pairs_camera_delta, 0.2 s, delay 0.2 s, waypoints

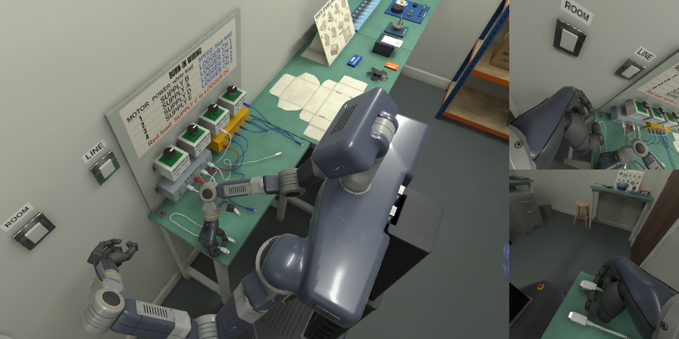R -124 308 1260, 40 70 59, -47 71 -53, 4, tips 18 32 107, 18 60 108, 7 43 65, -10 40 58, -21 41 53. L -346 194 893, 36 -35 86, 93 9 -35, 11, tips 17 -28 106, 17 -66 108, 7 -43 74, -10 -40 66, -21 -39 60. Base. Camera 1216, 2 -59 -81

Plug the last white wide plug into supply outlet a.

R: position x=-3 y=-30 z=-20 rotation rx=+1.3 ry=+8.1 rz=+10.7 grip=-4 thumb thumb_x=+0 thumb_y=+8 thumb_z=-4 index index_x=+2 index_y=-9 index_z=-5 middle middle_x=+0 middle_y=+1 middle_z=-2 ring ring_x=+0 ring_y=+1 ring_z=-2 little little_x=+0 little_y=+1 little_z=-1 | L: position x=+0 y=+0 z=+0 rotation rx=-0.3 ry=-0.3 rz=-0.4 grip=+1 thumb thumb_x=+0 thumb_y=+0 thumb_z=+0 index index_x=+0 index_y=+0 index_z=+0 middle middle_x=+0 middle_y=+0 middle_z=+0 ring ring_x=+0 ring_y=+0 ring_z=+0 little little_x=+0 little_y=+0 little_z=+0 | base forward=+0 left=+0 turn_left=+0.0
